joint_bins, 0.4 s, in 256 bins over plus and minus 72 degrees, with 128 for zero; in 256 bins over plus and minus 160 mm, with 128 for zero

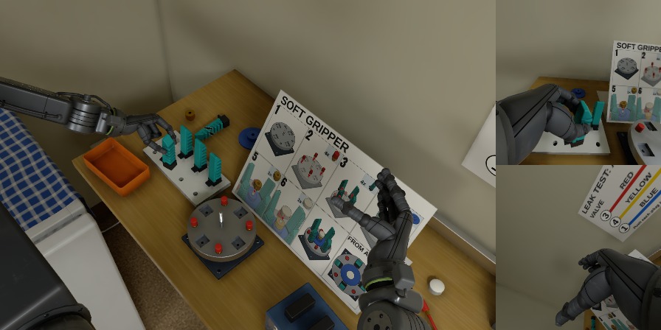R joints 9 53 3 116 106 -31 62, 514 -229 444, 17 97 17, 98 -15 -14, 81, tips 13 -10 103, 18 89 104, 3 90 105, -11 90 102, -24 88 86. L joints 50 76 -85 111 13 -13 120, 491 252 155, 19 -69 -70, -96 -26 0, 18, tips 12 -23 104, 21 -54 105, 6 -54 105, -9 -35 48, -18 -35 43. Torso joints 919. Base. Camera 118 -403 998, 43 45 -78, 72 -69 0

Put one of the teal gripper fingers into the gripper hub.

128 128 128 128 128 128 128 255 128 128 128 128 128 128 128 128 128 128 128 128 128 128 128 191 108 56 120 120 164 135 9 128 128 128 128 128 128 128 128 128 128 128 128 128 128 128 128 128 128 128
